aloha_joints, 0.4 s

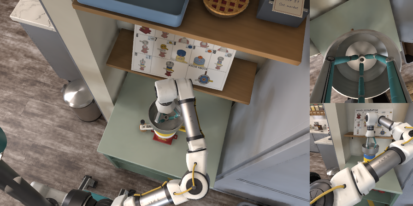R joints 136 55 -105 84 -75 107 -6, 574 -318 292, -1 -5 -100, -82 -57 4, 24, tips 0 -17 197, 17 10 199, -15 9 198. Torso joints 194. Base. Camera 171 -391 1474, 36 11 -93, 30 -96 0
[2.366, 0.955, -1.827, 1.475, -1.303, 1.863, -0.108, 0.14, 0.000, -0.017, 0.197, 0.017, 0.010, 0.199, -0.015, 0.009, 0.198, 0.194, 0.000, 0.000, 0.000]

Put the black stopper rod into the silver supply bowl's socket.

[2.494, 0.876, -1.891, 1.360, -1.233, 1.933, -0.154, 0.21, 0.000, -0.025, 0.199, 0.022, 0.013, 0.199, -0.022, 0.013, 0.200, 0.194, 0.000, 0.000, 0.000]
